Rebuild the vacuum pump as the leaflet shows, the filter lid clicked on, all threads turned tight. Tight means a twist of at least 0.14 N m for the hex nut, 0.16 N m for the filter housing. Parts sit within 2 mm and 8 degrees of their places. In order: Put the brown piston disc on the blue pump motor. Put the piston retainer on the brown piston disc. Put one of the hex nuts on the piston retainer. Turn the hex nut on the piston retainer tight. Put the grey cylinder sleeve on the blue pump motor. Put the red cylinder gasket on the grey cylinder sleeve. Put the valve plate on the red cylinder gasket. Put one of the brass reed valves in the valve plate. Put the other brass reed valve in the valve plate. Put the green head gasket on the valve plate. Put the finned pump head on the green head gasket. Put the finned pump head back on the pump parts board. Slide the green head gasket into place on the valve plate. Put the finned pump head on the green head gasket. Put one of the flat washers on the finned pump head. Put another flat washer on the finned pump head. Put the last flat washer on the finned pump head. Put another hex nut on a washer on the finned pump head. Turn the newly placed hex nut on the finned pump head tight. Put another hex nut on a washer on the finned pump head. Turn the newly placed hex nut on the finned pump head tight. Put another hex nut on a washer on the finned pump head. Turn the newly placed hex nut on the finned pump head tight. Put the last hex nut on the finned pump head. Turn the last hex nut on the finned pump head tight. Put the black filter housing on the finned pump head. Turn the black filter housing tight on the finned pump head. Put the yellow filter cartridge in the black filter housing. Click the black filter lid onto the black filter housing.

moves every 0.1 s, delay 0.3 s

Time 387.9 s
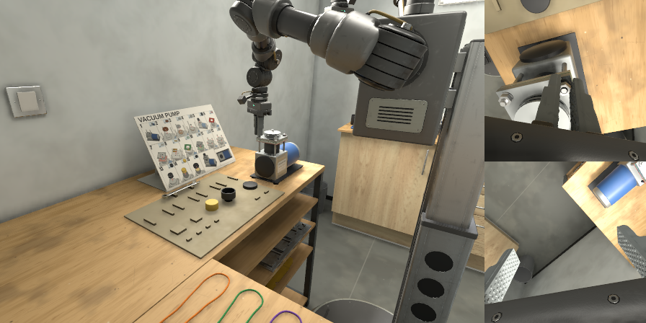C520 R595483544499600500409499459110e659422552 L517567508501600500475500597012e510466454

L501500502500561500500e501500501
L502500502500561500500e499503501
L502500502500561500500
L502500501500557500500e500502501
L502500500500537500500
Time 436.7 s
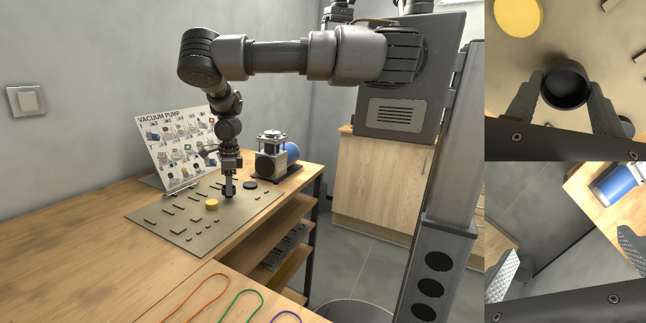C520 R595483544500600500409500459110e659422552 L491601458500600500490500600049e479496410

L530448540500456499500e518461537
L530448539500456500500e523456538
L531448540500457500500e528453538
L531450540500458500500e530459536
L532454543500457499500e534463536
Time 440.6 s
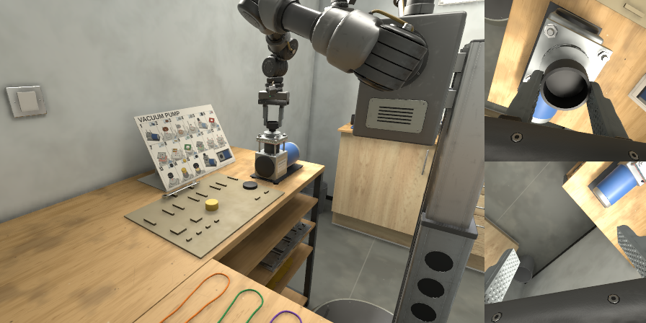C520 R595483544499600500409499459110e659422551 L531559510500600500420500560049e515462456

L500500498500567500500e509489501
L500500498500566500500
L500500498500567500500e502498500
L500500498500567500500e501499500
L500500498500567500500e499501499
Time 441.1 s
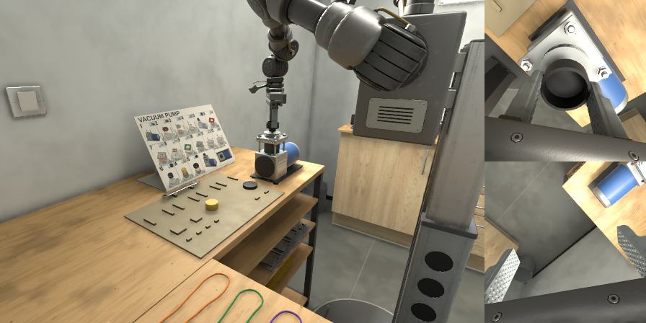C520 R595483544499600500409499459110e659422552 L531559510500600500518500598049e519456456

L500500499500566500500e498501499
L499500499500566500500e500500500
L499500499500566500500e500500500
L499500499500566500500e498501499
L499500500500566500500e498501499
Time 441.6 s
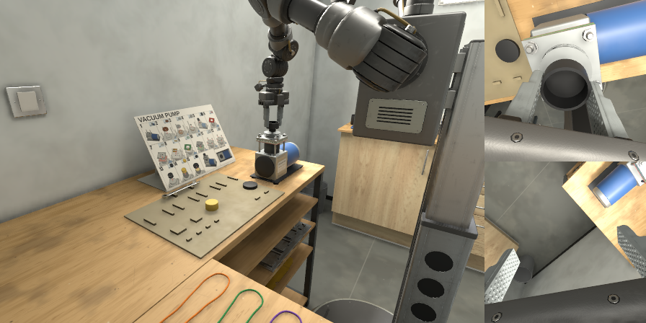C520 R595483544499600500409499459110e659422551 L531559510500600500597500526049e519456456

L500500500500567500500e499501500
L500500500500567500500e500500500
L500500500500566500500e500500500
L500500500500567500500e500500500
L500500500500567500500
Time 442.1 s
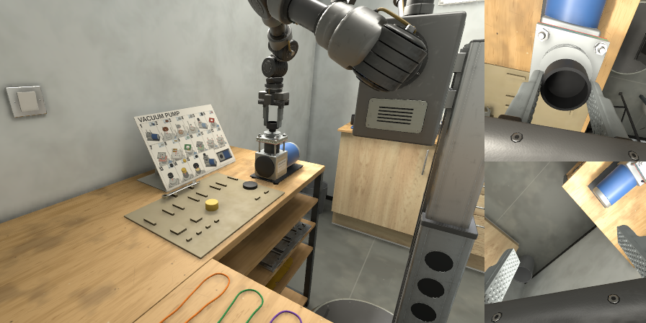C520 R595483544499600500409499459110e659422551 L531559510500600500566500425049e519456456

L500500500500563500500
L500499500500541500500
L500499499500518500500
hold
hold
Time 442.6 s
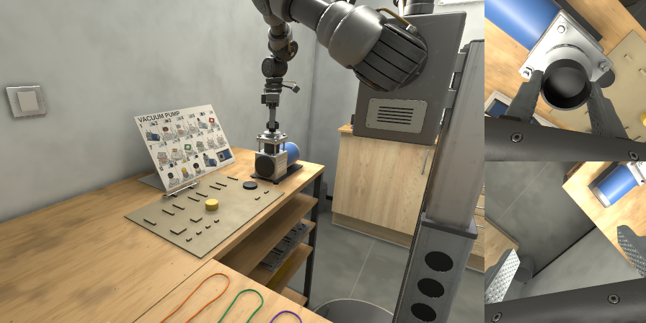C520 R595483544499600500409499459110e659422551 L531559510500600500472500404049e522454457

hold
L500499499500500500510
L500499499500500500509
hold
hold
L501500500500486500500
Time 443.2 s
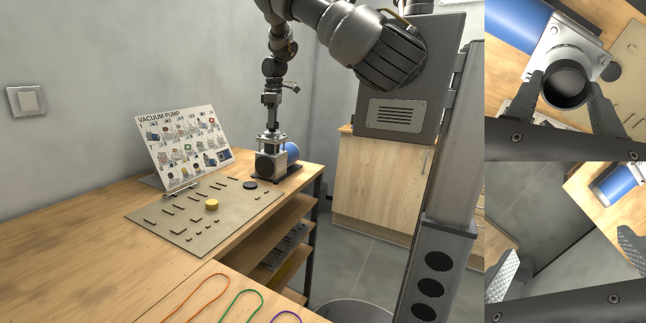C520 R595483544499600500409499459110e659422551 L531559510500600500468500405059e522454456

L501500500500462500500
L501501500500443500500
L500500500500435500500
L500500500500434500500
L500500499500433500500
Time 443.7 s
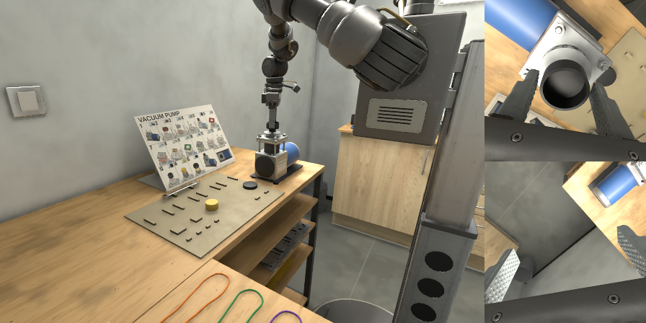C520 R595483544499600500409499459110e659422551 L531559510500600500499500400058e519456456

L500500499501434500500
L500500499500434500500
L500500500500434500500
L500500500500434500500
L500500500500433500500e494513501
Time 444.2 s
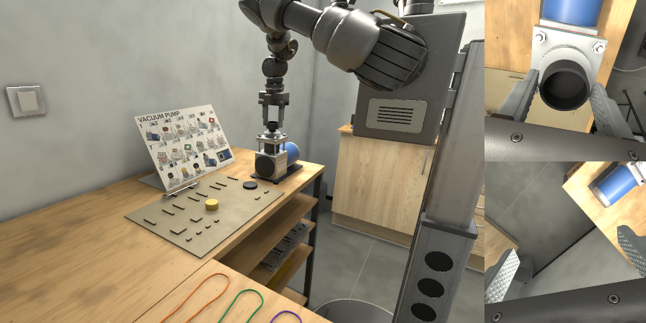C520 R595483544499600500409499459110e659422551 L531559510500600500590500456058e513464455

L500500500500433500500e498505501
L500500500500434500500e500502501
L501500499500434500500e501500501
L501500499500434500500e500501500
L500500500500434500500e501500501
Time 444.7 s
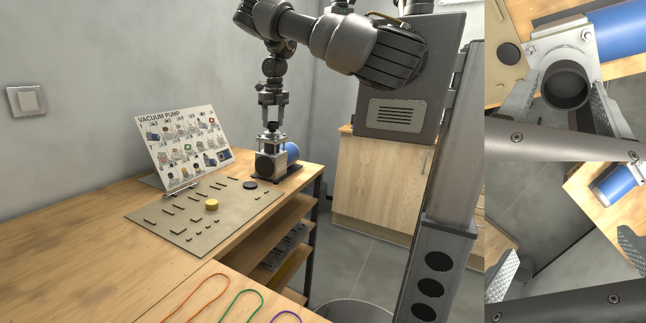C520 R595483544500600500409499459110e659422552 L531559510500600500579500562058e510469455

L500500500500433500500e500502501
L500500500500434500500e501499501
L500500500500434500500
L500500500500434500500e500500500
L500500500500447499500
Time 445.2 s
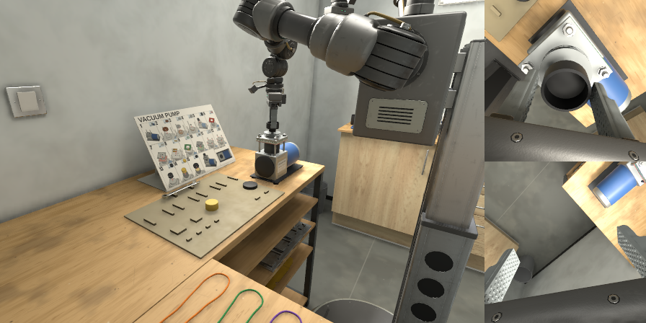C520 R595483544499600500409499459110e659422551 L531559510500600500478500598058e510469455

L500499500500471500500e501497499
L501500500500490500488
hold
hold
hold
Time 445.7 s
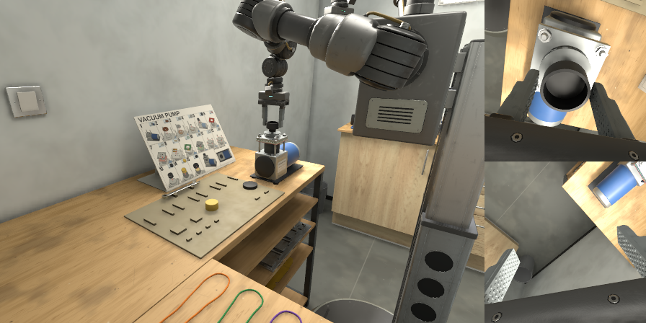C520 R595483544499600500409499459110e659422551 L531559510500600500414500551058e510470456

hold
hold
L500500499500514500500
L500500499500537500500
L500500499500556500500
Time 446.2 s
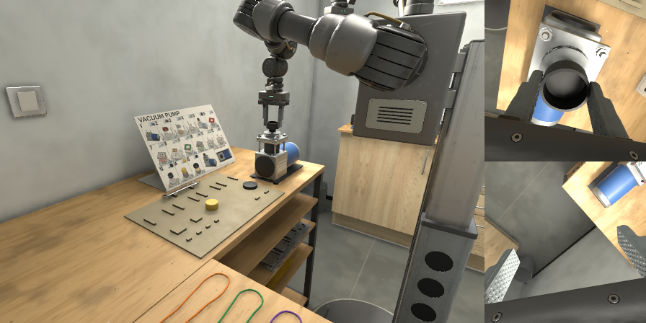C520 R595483544499600500409499459110e659422551 L531559510500600500415500552049e510470456

L500500499500565500500e508484500
L500500499500567500500
L500500499500567500500
L500500499500567500500e512484501
L500500499500567500500
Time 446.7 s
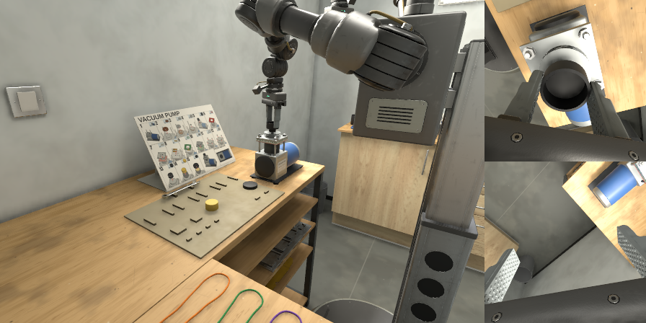C520 R595483544500600500409499459110e659422552 L531559510500600500483500599049e513464455

L500500499500567501500
L500500499500566501500
L500500499500567500500e507493501
L500500499500567500500e501500501
L500500499500567501500e500500500
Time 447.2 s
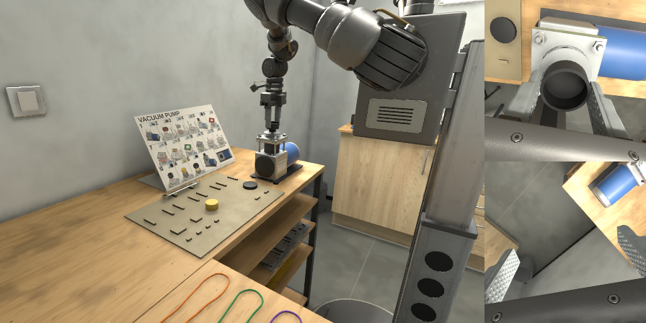C520 R595483544499600500409499459110e659422551 L531559510500600500581500558049e518457456

L500500499500567500500e500500501
L500500499500567501500e499501500
L500500499500566501500
L500500499500566500500e501500500
L500500499500567500500e499501500
